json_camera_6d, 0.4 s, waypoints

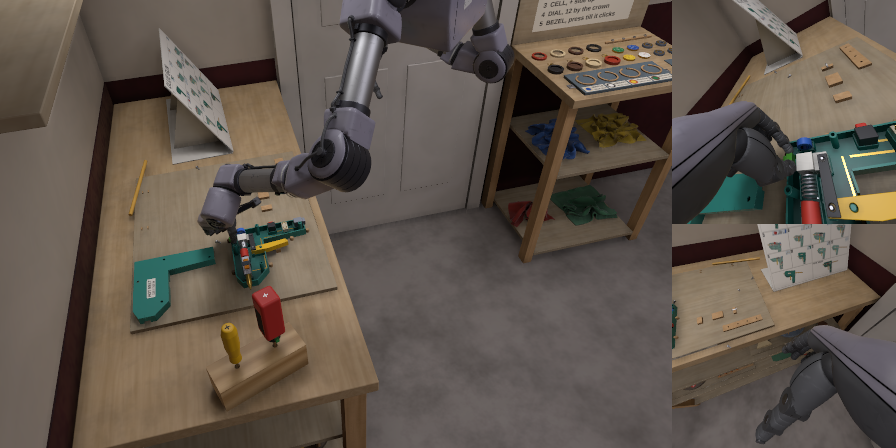R 75 -367 1563, 14 98 14, -81 3 58, 96, tips 15 -12 123, 26 105 124, 5 106 125, -16 106 122, -40 102 103. L -268 30 1365, 15 66 74, 57 55 -61, 1, tips 14 -34 124, 21 -56 125, 5 -45 63, -12 -43 56, -28 -40 50. Base. Camera 1846, -4 -73 -68
{"right": {"position": [0.075, -0.367, 1.563], "rotation": [-0.566, 0.195, -0.801, -0.813, 0.027, 0.581], "gripper": 0.096, "thumb": [0.015, -0.012, 0.123], "index": [0.026, 0.105, 0.124], "middle": [0.005, 0.106, 0.125], "ring": [-0.016, 0.106, 0.122], "little": [-0.040, 0.102, 0.103]}, "left": {"position": [-0.268, 0.030, 1.365], "rotation": [0.805, -0.513, 0.298, 0.574, 0.548, -0.608], "gripper": 0.001, "thumb": [0.014, -0.034, 0.124], "index": [0.021, -0.056, 0.125], "middle": [0.005, -0.045, 0.063], "ring": [-0.012, -0.043, 0.056], "little": [-0.028, -0.040, 0.050]}, "base": [0.000, 0.000, 0.000]}

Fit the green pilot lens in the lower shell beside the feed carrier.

{"right": {"position": [0.075, -0.367, 1.563], "rotation": [-0.566, 0.195, -0.801, -0.813, 0.027, 0.581], "gripper": 0.096, "thumb": [0.015, -0.012, 0.123], "index": [0.026, 0.105, 0.124], "middle": [0.005, 0.106, 0.125], "ring": [-0.016, 0.106, 0.122], "little": [-0.040, 0.102, 0.103]}, "left": {"position": [-0.268, 0.029, 1.366], "rotation": [0.805, -0.513, 0.298, 0.574, 0.548, -0.608], "gripper": 0.002, "thumb": [0.014, -0.033, 0.124], "index": [0.021, -0.058, 0.125], "middle": [0.005, -0.044, 0.063], "ring": [-0.012, -0.043, 0.056], "little": [-0.028, -0.040, 0.050]}, "base": [0.000, 0.000, 0.000]}
